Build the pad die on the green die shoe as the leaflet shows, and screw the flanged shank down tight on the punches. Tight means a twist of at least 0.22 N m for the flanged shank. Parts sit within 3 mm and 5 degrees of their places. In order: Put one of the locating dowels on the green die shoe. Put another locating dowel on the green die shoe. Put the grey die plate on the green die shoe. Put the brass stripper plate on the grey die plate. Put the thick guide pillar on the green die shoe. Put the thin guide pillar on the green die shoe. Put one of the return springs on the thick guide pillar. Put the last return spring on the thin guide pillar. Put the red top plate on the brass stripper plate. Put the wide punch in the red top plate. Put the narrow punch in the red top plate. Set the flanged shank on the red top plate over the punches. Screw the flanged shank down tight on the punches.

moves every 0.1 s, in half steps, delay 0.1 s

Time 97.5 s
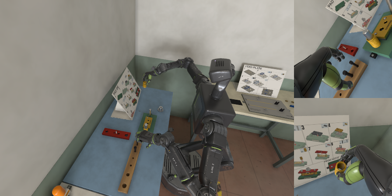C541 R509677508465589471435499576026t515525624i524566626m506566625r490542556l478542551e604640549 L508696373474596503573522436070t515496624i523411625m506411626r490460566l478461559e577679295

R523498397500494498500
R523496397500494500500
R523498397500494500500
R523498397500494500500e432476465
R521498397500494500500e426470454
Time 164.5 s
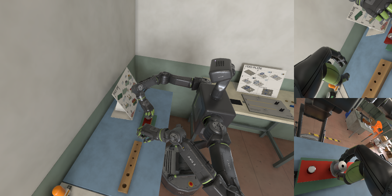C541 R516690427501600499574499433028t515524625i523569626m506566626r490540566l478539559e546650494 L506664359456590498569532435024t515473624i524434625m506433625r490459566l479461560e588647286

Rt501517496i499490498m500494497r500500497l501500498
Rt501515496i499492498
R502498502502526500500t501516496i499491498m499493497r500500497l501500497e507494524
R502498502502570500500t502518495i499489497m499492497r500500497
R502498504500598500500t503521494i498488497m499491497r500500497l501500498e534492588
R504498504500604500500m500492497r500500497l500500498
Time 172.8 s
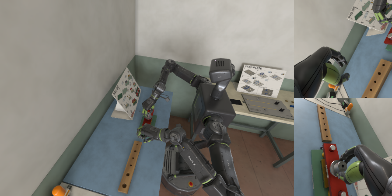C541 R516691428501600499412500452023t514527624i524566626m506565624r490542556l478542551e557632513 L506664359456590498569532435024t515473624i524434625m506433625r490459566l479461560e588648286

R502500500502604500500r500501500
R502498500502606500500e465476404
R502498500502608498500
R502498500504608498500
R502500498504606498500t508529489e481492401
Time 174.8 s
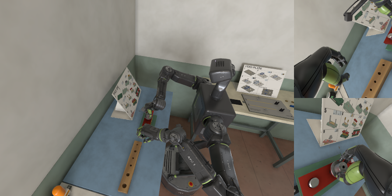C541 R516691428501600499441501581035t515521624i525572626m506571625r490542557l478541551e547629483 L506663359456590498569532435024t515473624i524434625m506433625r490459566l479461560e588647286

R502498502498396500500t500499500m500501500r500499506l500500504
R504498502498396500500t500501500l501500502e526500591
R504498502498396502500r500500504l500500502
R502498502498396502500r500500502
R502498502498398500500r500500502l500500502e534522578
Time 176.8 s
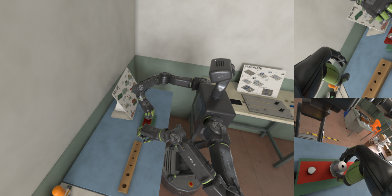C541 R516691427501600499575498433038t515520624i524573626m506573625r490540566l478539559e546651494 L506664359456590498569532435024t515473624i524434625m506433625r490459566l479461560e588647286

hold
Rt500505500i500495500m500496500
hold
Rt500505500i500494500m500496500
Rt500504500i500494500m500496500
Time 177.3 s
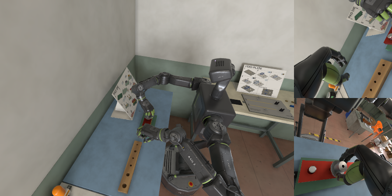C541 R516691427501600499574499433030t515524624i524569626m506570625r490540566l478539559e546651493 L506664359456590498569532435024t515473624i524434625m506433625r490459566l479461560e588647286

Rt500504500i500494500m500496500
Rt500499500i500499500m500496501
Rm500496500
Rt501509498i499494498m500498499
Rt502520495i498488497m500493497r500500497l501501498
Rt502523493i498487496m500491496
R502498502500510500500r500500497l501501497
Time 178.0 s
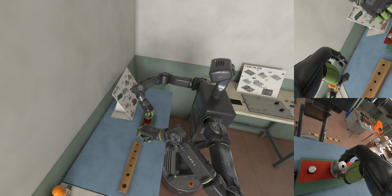C541 R516691427501600499574499433024t515527624i524566626m506566625r490541564l479539558e546651493 L506664359456590498569532435024t515473624i524434625m506433625r490459566l479461560e588647286

R502498502500548500500t502521494i498487496r500500497l501500497e514500545
R502498504500586500500
R502498504500602500500t503522493i498486496m499490496r500500497l500500498e536488588
R502500504500602500500t504525492i497485496m499489496r500500497l500500498
R502498502500596500500t505528490i497484495m499487495l500500498
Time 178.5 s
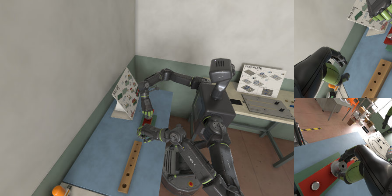C541 R516691428501600500520500402023t514527624i525565626m506566625r490540560l479540555e552650507 L506663359456590498569532435024t515473624i524434625m506433625r490459566l479461560e588647286

R502498502500588500500t505529489i497483494m499487494r500501497l500501498e532446546
R500498502500584500500l500501498
R502498502500578500500t504525491i497485495m500489495
R502498502500576500500t505528490i496484495m500489496r499501499l500501499
R502498502500578500500t505529489i496483494m500488495l500501499e497478488
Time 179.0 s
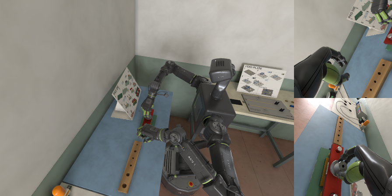C541 R516691428501600499438500421023t514527624i525565626m506565624r490541557l478541552e559634517 L506664359456590498569532435024t515473624i524434625m506433625r490459566l479461560e588647286

R502498502502582500500r500501499
R502500502500588498500r500501499
R502500502502596498500
R502498502502604500500
R502498502502606500500e464480408
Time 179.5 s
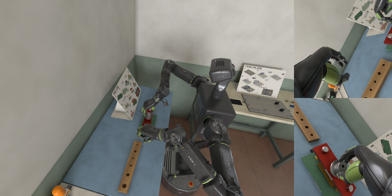C541 R516691428501600499400501496023t514527624i525565626m505565624r490542556l478542551e553630505 L506664359456590498569532435024t515473624i524434625m506433625r490459566l479461560e588647286

R502498502502606500500
R502498502502606498500e473494403
R502498502502606498500e482488407
R502498502502606498500e488492409
R502498502502606500500
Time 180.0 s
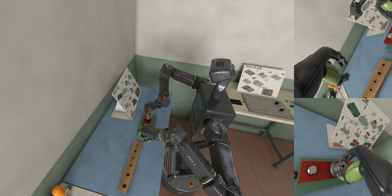C541 R516691428501600499442501582023t514527624i525565626m505564624r490542556l478542551e547628480 L506664359456590498569532435024t515473624i524434625m506433625r490459566l479461560e588648286

R502498502500606500500
R502498502500588498500e494518450
R502498502500548498500m500489496r500501500
hold
R504498502
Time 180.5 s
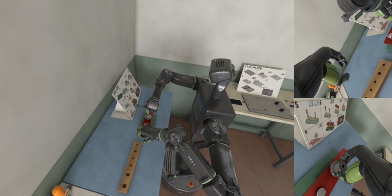C541 R516691427501600500500500600023t514527624i525565626m505565625r490543556l478542551e546631470 L506664359456590498569532435024t515473624i524434625m506433625r490459566l479461560e588648286

hold
Rt504518495i498489497m500493498
R502498502500496500500t501503500i500498500m500499500
R502498502500480500500t500498500i500502500m500502500
R502498502498444500500t500497500i500504500m500504500
R502500502498412500500t500493499i500508499m500508499r500499501l500499501
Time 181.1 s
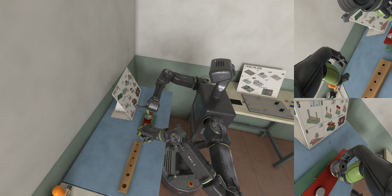C541 R516691427501600500487500599027t514525625i525566626m505566625r490543556l478542551e546630473 L506664359456590498569532435024t515473624i524434625m506433625r490459566l479461560e588648286

R502498502498400502500t500481499i499520499m500521499r500500503e505496564
R502496502498398502500t501482500i499517500m501517500r500499505l501498505
R502498502498396500500t501489500r500499503l501499504
R502498502498396500500r500498506e522494585
R504498502498396500500t500501500l501499503
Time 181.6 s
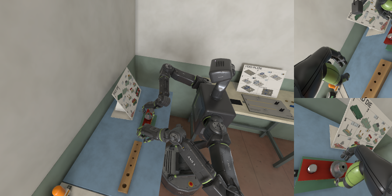C541 R516691428501600499417501555064t515507624i524585625m506586625r490542560l479540555e548629489 L506664359456590498569532435024t515473624i524434625m506433625r490459566l479461560e588647286

R504498502498396502500t500501500r500499504
R502498502498396502500r500500502l500499503e534518586
R502498502498400500500
R502500502498410500500r500500501
R500500502496418500500
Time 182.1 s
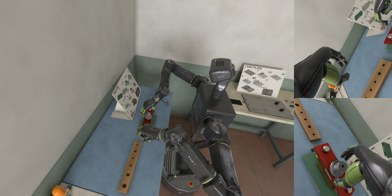C541 R516691428501600501411501454063t515508624i524586626m506586625r490541565l479539559e558633515 L506663359456590498569532435024t515473624i524434625m506433625r490459566l479461560e588647286

R500498500496422500500
R500498500498424500500
R500498502498426500500
R500498502498422500500
R502498500498418500500
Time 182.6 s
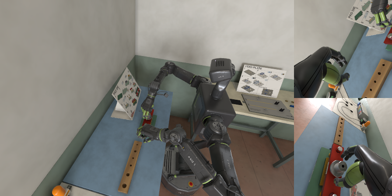C541 R515691428501600500465500406063t515508624i524586626m506586625r490540566l479539559e558643517 L506664359456590498569532435024t515473624i524434625m506433625r490459566l479461560e588647286

R502498500498412502500
R502500500500404502500
R502500500500398502500
R504498500500396500500e460504408
R504504502500414500500
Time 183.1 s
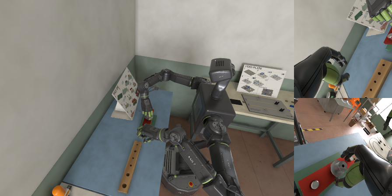C541 R516691427501600499551499414063t515508624i524586626m506586625r490540566l479539559e548651499 L506664359456590498569532435024t515473624i524434625m506433625r490459566l479461560e588648286

R502514502500456502500
R502522504
R502522506
R502516504
hold
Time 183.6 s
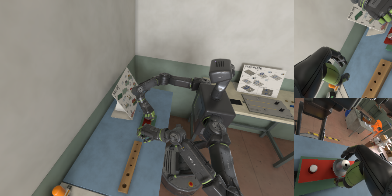C541 R516696428501600499573499432063t515508624i524586626m506586625r490540566l479539559e547653495 L506663359456590498569532435024t515473624i524434625m506433625r490459566l479461560e588648286

hold
hold
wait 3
R504498502
hold
hold
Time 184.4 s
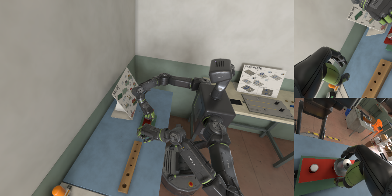C541 R516696428500600499573499432063t515508624i524586626m506586625r490540566l479539559e547653495 L506664359456590498569532435024t515473624i524434625m506433625r490459566l479461560e588648286

Rt500506500i500496500m500495500
hold
Ri500496500
R502496502t500504500i500495500m500495500
Rt500504500i500495500
Rt500504500i500495500m500495500
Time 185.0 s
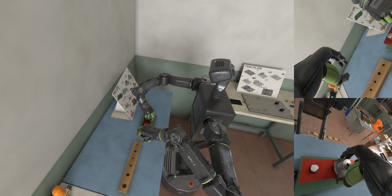C541 R516696428500600499573499432051t515514624i524580626m506580625r490540566l479539559e547653495 L506664359456590498569532435024t515473624i524434625m506433625r490459566l479461560e588648286

Rt501500500i500499500m500500501
Rt501513498i499494499m500494499r500500499l500501499
Rt502528494i499487498m500488497r500500497l501501498
Rt503539489i498481496m500482494l501501497
R504498502500504500500t503537489r500500497
R504498502500540500500t504538488i498479495m499480494r500500497l500500498
R504498504500584500500r500500497l500500498e528498577
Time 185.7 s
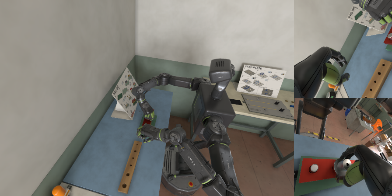C541 R516696428500600500570500428046t514517624i524578625m507578625r490540563l479540556e548654498 L506664359456590498569532435024t515473624i524434625m506433625r490459566l479461560e588648286

R504498504500604500500r500500497l500500498
R504500504500608498500r500500497l500501498e540480580
R502498504500598498500e537458564
R502498502500584500500r500501497l500501498
R502498502500578500500e519446523
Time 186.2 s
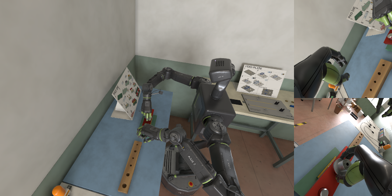C541 R516696428501600500485500401045t514518624i524578625m505577625r490540558l479540553e557646517 L506664359456590498569532435024t515473624i524434625m506433625r490459566l479461560e588648286

R504498502500576500500
R504500502500574500500t505538488r499501499l500501499e506474504
R504500502500574500500e494516494
R504500502502582500500e483550483
R502500502502588500500e474546467
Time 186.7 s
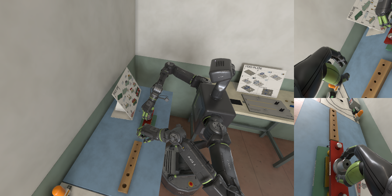C541 R516696428501600499424500435045t514517624i524577625m505577625r490542556l478542551e558644517 L506664359456590498569532435024t515473624i524434625m506433625r490459566l479461560e588647286

R502498502502564500500
R502498502502526500500
hold
hold
R502498502500514500500
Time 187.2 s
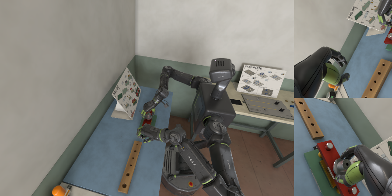C541 R516696428501600499406500466045t514517624i524577625m506577625r490542556l478542551e555646513 L506664359456590498569532435024t515473624i524434625m506433625r490459566l479461560e588647286

R502498502500528500500
R502498502502532500500
R502498500502532500500
R502498502500532500500
R502498502500530500500t506538487i497479496m500481494r500501499
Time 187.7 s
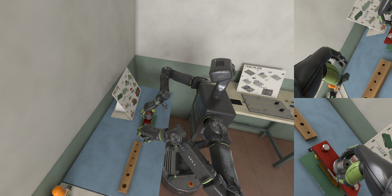C541 R516696428500600499400500491045t513517624i525577625m506577625r490542556l478542551e552646507 L506664359456590498569532435024t515473624i524434625m506433625r490459566l479461560e588647286

R502498502500520500500
hold
hold
R502498502502512500500t508539487
R502498502502524500500
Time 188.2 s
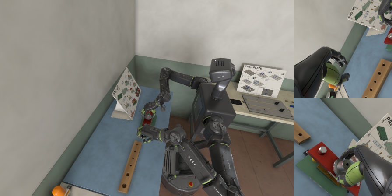C541 R516696428500600499400500503045t513517624i524577625m506577625r490543556l478542551e550646504 L506664359456590498569532435024t515473624i524434625m506433625r490459566l479461560e588647286

R502498502500530500500
R502498502500530498500
R502498502500530498500
R502498502500528500500e491494474
R502498502500520500500
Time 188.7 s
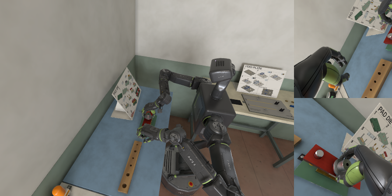C541 R516696428501600499404501529045t512517624i525577626m507577625r490543556l478542551e548646497 L506664359456590498569532435024t515473624i524434625m506433625r490459566l479461560e588648286

Rt511539487
hold
hold
R504500504500516500500e495488480
R502500504502528500500e493474472
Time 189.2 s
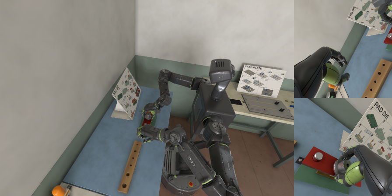C541 R516696427501600499406501535044t518517624i525576626m506577625r490543556l478542551e547645495 L506664359456590498569532435024t515473624i524434625m506433625r490459566l479461560e588648286

R502498504502522500500t504538487
hold
hold
hold
R502500506500518498500e497484484
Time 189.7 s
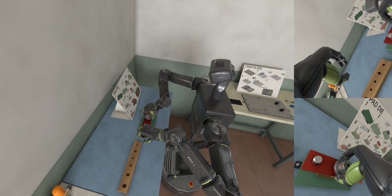C541 R516696427500600499411500546044t516517624i525575626m507577625r490543556l478542551e547643493 L506664359456590498569532435024t515473624i524434625m506433625r490459566l479461560e588648286

R502500506500530498500e495474472
R502498506502524500500
hold
hold
hold
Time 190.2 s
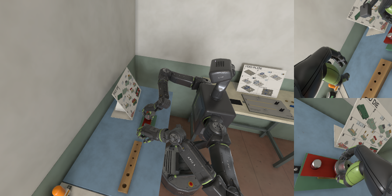C541 R516696427500600500418500557044t513517624i525574625m507578625r490543556l478542551e546639489 L506664359456590498569532435024t515473624i524434625m506433625r490459566l479461560e588648286

Rt504521496i498491498m499489497e500492496
R502496506t499500500i500499500m500499500
Rt500498500i500502500m500502500e500490494
R504492506t500497500i500505500m500505500
R504470504t501491499i499511500m500511500r500499502l500499501e504470494
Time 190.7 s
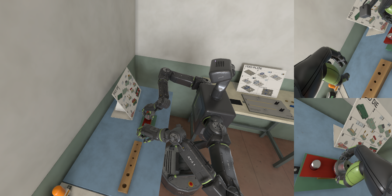C541 R516696427500600500419500558049t514513624i525576626m507579625r490543556l478542551e546637489 L506664359456590498569532435024t515473624i524434625m506433625r490459566l479461560e588648286

R502446502t501489499i499514499m500511500r500498506l500500503e510450500
R506428506500496502500t501492500i499508500m499505500r500498506l500499503e518434507
R511426515500490502500t501498501m499500500r500498504l501498506e523434519
R519444525502478504500t500502501r500500504e524454537
R522468533504468508500i500499500r500500504l500500503
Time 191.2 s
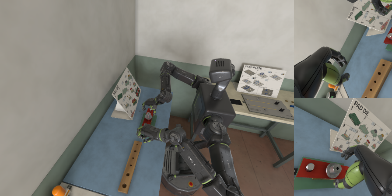C541 R517680430499600500416499554069t515504624i524588625m506588625r490540562l478540556e551622493 L506663359456590498569532435024t515473624i524434625m506433625r490459566l479461560e588647286

R524480539504466510500t500502500l500500502
R526482541504466508500r500500502
R528484539504464508500
R528486539504464510500
R528488541502464510500l501500501
